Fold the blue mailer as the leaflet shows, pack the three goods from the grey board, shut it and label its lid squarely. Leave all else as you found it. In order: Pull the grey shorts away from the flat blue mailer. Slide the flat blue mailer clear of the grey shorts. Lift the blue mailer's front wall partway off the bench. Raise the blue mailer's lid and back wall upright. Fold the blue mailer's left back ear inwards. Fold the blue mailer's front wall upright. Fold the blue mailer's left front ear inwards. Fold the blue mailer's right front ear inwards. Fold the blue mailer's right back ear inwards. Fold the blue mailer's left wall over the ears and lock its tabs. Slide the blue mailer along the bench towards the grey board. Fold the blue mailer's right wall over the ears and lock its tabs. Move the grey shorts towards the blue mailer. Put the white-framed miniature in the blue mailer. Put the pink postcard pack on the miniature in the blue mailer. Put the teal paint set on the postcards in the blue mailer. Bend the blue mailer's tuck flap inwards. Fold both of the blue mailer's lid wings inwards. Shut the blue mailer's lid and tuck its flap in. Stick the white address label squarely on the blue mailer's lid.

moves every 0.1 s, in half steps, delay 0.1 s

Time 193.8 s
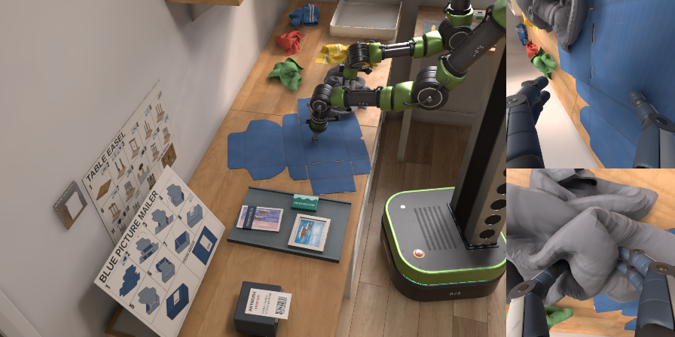C543 R571786660486599503498503400066t500459646i512543647m488542647e663717638 L531778605491565576496576435119t500568646i512432646m488432646e614706544

Rt500505500i500495500m500495500
Rt500505500i500495500
Rt500505500i500495500m500495500
Rt500505500i500495500m500495500 Lt500517493
Rt500505500i500501500m500495500 Lt500518493
Rt500505500i500501500m500495500
Rt500505500m500495500
Rt500505500m500495500 Lt500518492
Rt500505500m500494500
Rt500506500
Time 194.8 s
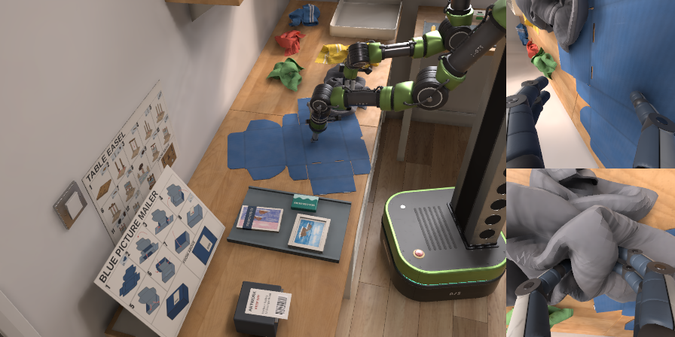C543 R571786660486599503498503400054t500468646i512541647m488536647e663717638 L531778605491565576496576435119t500569646i512432646m488432646e614706544

Rt500506500m500494500
Rt500506500m500494500
Rt500506499m500494499 Lt500518492
Rt500507499m500493499
Rm500493499
